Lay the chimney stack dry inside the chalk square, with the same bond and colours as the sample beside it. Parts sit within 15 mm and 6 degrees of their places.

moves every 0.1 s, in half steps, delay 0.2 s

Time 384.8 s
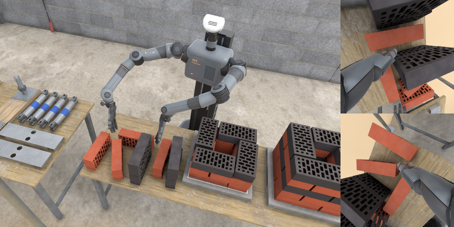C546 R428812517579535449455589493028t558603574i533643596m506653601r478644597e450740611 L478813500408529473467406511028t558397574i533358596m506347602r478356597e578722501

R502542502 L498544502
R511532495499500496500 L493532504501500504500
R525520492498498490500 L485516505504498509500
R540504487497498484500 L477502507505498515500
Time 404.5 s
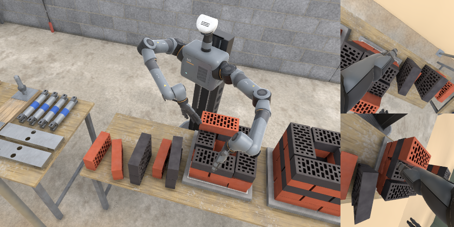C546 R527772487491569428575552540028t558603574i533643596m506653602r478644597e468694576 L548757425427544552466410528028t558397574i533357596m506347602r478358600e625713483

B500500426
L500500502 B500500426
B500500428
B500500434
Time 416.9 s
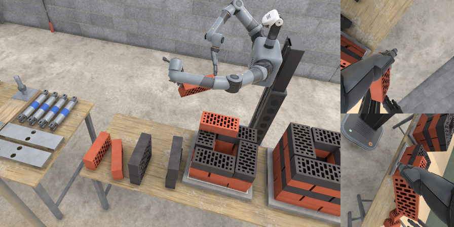C546 R573756607431571489561550438028t558603574i533643596m506652602r478645597e625678699 L528737571534521591511402519028t558397574i533357596m506347602r477348586e602714513

L519488529
R475484508
Rr503477520
hold
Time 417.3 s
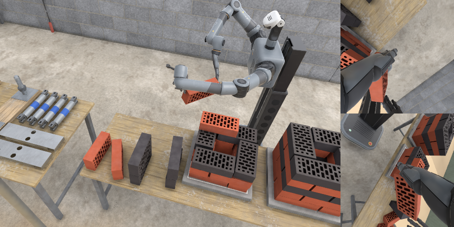C546 R573756603431571487563550440028t558603574i533643596m506652602r478645596e622678696 L529737566531522593510402520028t558397574i533357596m506347602r477348586e605714510

Rr503477519
hold
hold
Rr502477519
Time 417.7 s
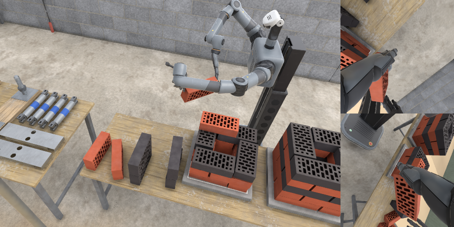C546 R574756603431571487563550440028t558603574i533643596m506652602r478644597e623678697 L529737566531521593510402519028t558397574i533357596m506347602r477348586e605714510

hold
B500500500
Rr502477518
hold
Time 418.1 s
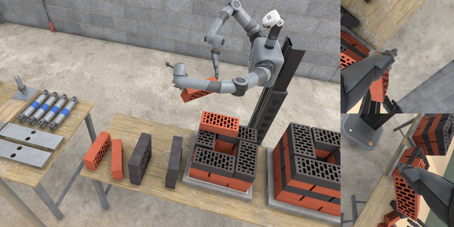C546 R574756603431571486563550440028t558603574i533643596m506652602r478644597e622678697 L529737566531522592510402520028t558397574i533357596m506347602r477348586e605714510

B500500505
R478482495488528503500r502478518 B500500515
B500500528
L521486514 B500500539
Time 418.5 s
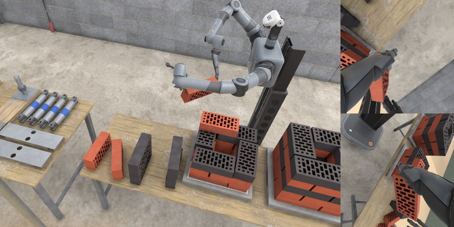C546 R574756601431571485564550442028t558603574i533643596m506652602r478644598e621678695 L530737563529522593510402520028t558397574i533357596m506347602r477348586e607714509

R479480486r502479517 L523488511 B500500549
B500500558
B500500565
R481482490 L519486522 B499500570
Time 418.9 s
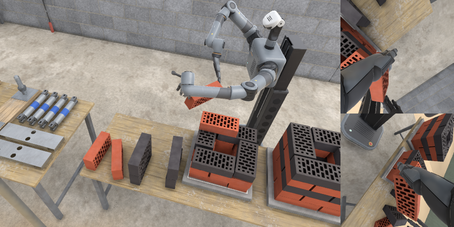C546 R577756582434571475573550453028t558603574i533643596m506652602r478644597e610678685 L540737538514521597507402520028t558397574i533357596m506347602r477348586e622714498

L519486522 B499500574
B499500578
R482480485487526499500 B500500579
B500500578
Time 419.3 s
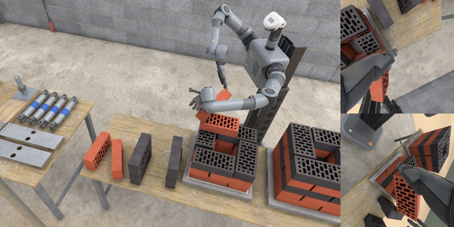C546 R586756558442571460581550470028t558603574i533643596m506652602r478644597e595678666 L560737506492521597502402521028t558397574i533357596m506347602r477348586e648714486

B499500575
B499500571
R485482487 B499500565
Rr502479518 B499500558
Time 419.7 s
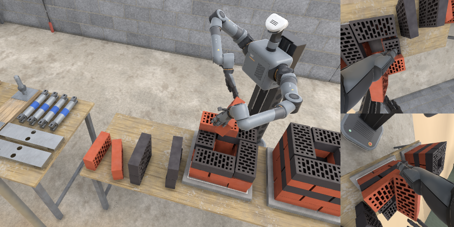C546 R598756538451571450586549487028t558603574i533643596m506652602r478644597e584678643 L583737482472521594498402521028t558397574i533357596m506347602r477348586e678714480

B499500549
L499486533 B500500539
R484482485 B500500528
B499500516
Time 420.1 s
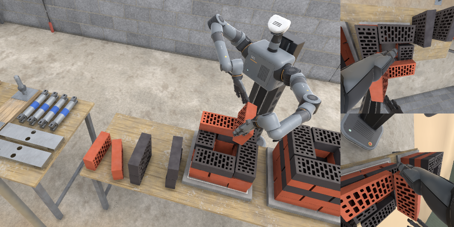C546 R612756524460571442587550501028t558603574i533643596m506652602r478645596e581678626 L606737467457521588494402520028t558397574i533357596m506347602r477348586e698714480

R484482485 L495488534
hold
Rr502477519 L497486531
R487482480
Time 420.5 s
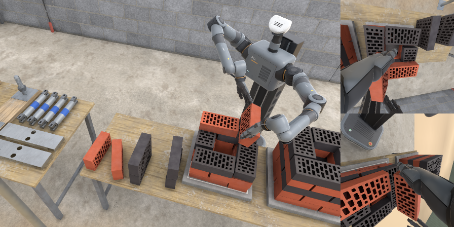C546 R613756523461571441587550503028t558603574i533643596m506652602r478645596e580678624 L608737466455521587493402520028t558397574i533357596m506347602r477348586e702714481

hold
Rr502477519
hold
hold
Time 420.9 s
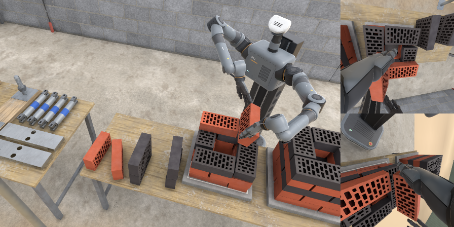C546 R613756523461571441587550503028t558603574i533643596m506652602r478644597e580678624 L608737466456522587493402521028t558397574i533357596m506347602r477348586e701714481

hold
hold
hold
R498492474 L514498526
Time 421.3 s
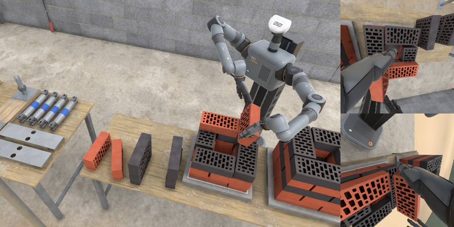C546 R613756524461571441587550503028t558603574i533643596m506652602r478644597e580678624 L608737466456522587493402521028t558397574i533357596m506347602r477348586e701714481

R508506470490524494500 L526512525520486489500
R511526465 L532532524
R508538463490526492500 L530548522521484491500r504533531
R499544467490526492500r503476520 L518554527r504533531
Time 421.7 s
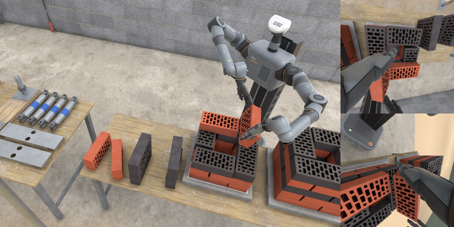C546 R616761522462571441586550505028t558603574i533643596m506652602r478645596e581679619 L612742465455522587493403521028t558397574i533357596m506347602r477348585e706715481

R490542472 L505550532r504533531
R487528476 L499536533r504533531
R485514479r503475521 L499524531r504533531
R487500478490530494500r503474521 L502512528522488489500r504533531
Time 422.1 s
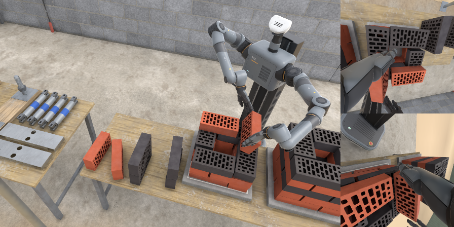C546 R618775521463571440586550506028t558603574i533643596m506652602r478645596e581683613 L615755464454522586493403521028t558397574i533357596m506347602r477348586e710719481

R488496476491528496500 L506508525
R488492476 L505504523523488491500
R487492478 L503504522
R489490478490526494500 L505502523521490491500r504532529
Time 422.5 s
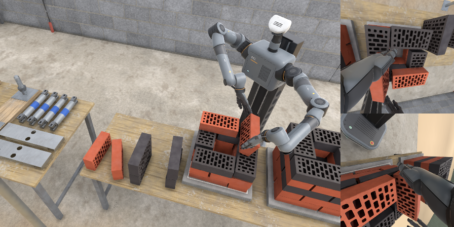C546 R618777521462571440586551506028t558603574i533643596m506652602r478644597e581684611 L616758463454521586493402521028t558397574i533357596m506347602r477349587e709720481

R495490477493526495500 L509504523r504531528
R504490472r503475520 L517504521r504531527
R514492470 L527502519r504530526
R523494466 L535504519
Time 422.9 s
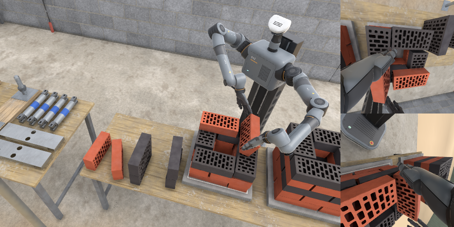C546 R620778521462571440586550505028t558603574i533643596m506652602r478644597e582683610 L618759462454522586493403522028t558397574i533357596m506347602r478352591e710721481

R529496463493526497500 L539506520
R532498462493526497500 L544508521
R536502461 L546512521524488490500
R536506459493528497500 L548516520
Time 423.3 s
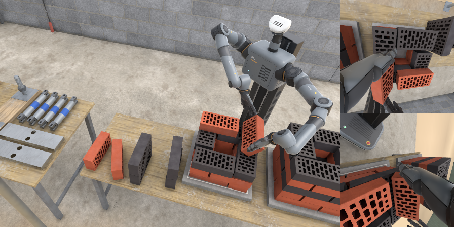C546 R628779519463571440587549505028t558603574i533643596m506652602r478644597e587682604 L626760460454523586493403522028t558397574i533357596m506347602r478352592e716720481

R536510459 L546518521
R530512460491528496500 L542522521
R524514462 L538526522
R514512464 L528524526
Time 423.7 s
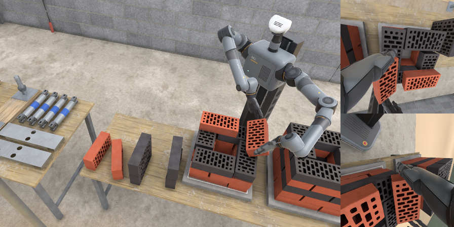C546 R640784516463571440587550505028t558603574i533643596m506652602r478644597e596680595 L637765458454523586493403522028t558397574i533357596m506347602r478352591e723719483

R505506466493528495500 L519518529r504529525
R495496468 L509510529
hold
hold
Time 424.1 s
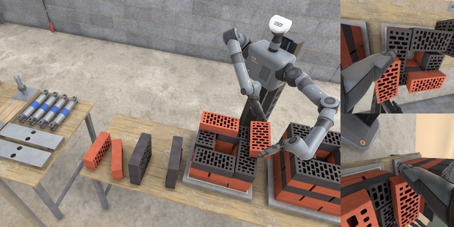C546 R644788515463571440587550506028t558603574i533643596m506652602r478645596e600681590 L640769457454523586493403522028t558397574i533357596m506347602r478352591e725720484

Lr504528525
R481488471
Rr503473521
Rr503473522 L495502532
hold
